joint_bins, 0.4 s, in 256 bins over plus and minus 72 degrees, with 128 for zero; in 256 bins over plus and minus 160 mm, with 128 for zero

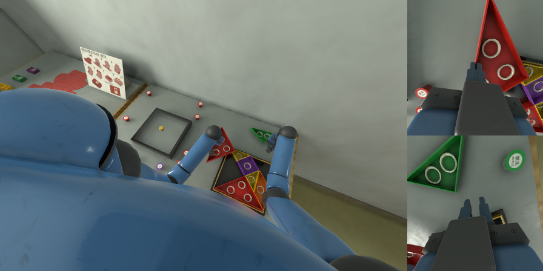R joints -1 20 79 -3 -89 16, 595 -214 69, 18 -5 -98, -26 -97 0, 21. L joints -16 -1 107 -5 -91 17, 471 122 76, 26 1 -96, 2 -100 -1, 3. Torso joints 722. Base. Camera 90 27 850, 45 20 -87, 41 -91 0

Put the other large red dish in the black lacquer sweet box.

123 152 87 116 146 171 58 98 117 139 121 125 156 0 128 128 128 128
